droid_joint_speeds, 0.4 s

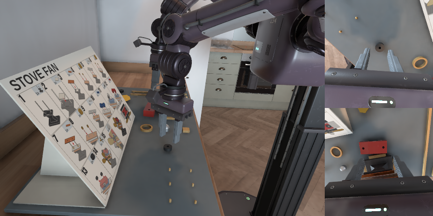R joints 121 7 -124 87 -60 28 -4, 529 -16 133, 8 1 -100, -10 -99 -2, 66. L joints 117 50 -129 106 -69 11 13, 472 271 67, 0 0 -100, 77 -64 0, 40. Torso joints 776. Base. Camera 499 789 381, -1 -91 -40, -100 -2 5

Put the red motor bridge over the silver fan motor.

[-0.46, -0.44, -0.26, -0.89, -0.03, 0.57, -0.32, 0.03, 0.00, 0.00, 0.00, 0.01, 0.00, -0.01, 0.01, 0.63, 0.000, 0.000, 0.000, 0.000]
